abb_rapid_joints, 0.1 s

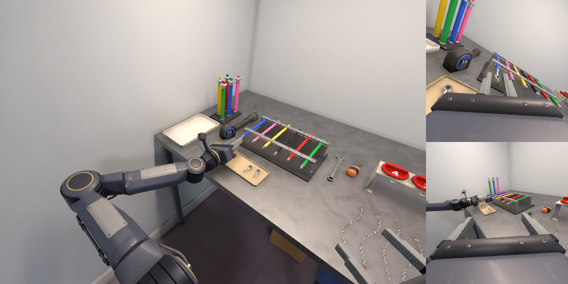R joints 5 -3 0 142 102 53 32, 375 -68 145, 58 81 -7, 81 -58 -3, 110. L joints -91 -63 -94 119 -6 -26 129, 560 373 75, 100 -6 -2, -5 -89 45, 24. Torso joints 341. Camera 37 56 548, 60 50 -62, 64 -77 0
T_ROB_R: MoveAbsJ [5.2,-2.8,0.4,142.3,102.0,53.5,31.9], vmax, fine, tool0;
T_ROB_R: g_MoveTo 110.0;
T_ROB_L: MoveAbsJ [-91.0,-63.0,-93.6,118.6,-5.5,-25.9,128.8], vmax, fine, tool0;
T_ROB_L: g_MoveTo 23.7;
Set_torso [341.3];

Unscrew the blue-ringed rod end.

T_ROB_R: MoveAbsJ [5.2,-3.1,0.5,142.2,101.8,53.3,32.4], vmax, fine, tool0;
T_ROB_L: MoveAbsJ [-91.9,-55.7,-98.6,118.6,-16.1,-27.3,119.2], vmax, fine, tool0;
Set_torso [339.7];
